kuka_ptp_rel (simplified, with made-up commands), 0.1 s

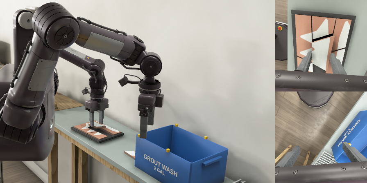R joints 161 14 -140 105 -48 58 -170, 448 -105 272, 0 0 -100, 31 95 0, 110. L joints 27 120 -48 119 -62 16 54, 285 503 53, 0 -1 -100, 77 64 0, 46. Torso joints 648. Base. Camera 290 -1174 695, 11 96 -27, 99 -10 5

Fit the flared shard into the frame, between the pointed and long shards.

R: PTP_REL {A1 0.06, A2 0.06, A3 0.01, A4 0.08, A5 -0.01, A6 -0.01, A7 0.01}
L: PTP_REL {A1 0.04, A2 0.06, A3 -0.18, A4 0.07, A5 0.15, A6 -0.06, A7 -0.01}
L: GRIP(36.5)
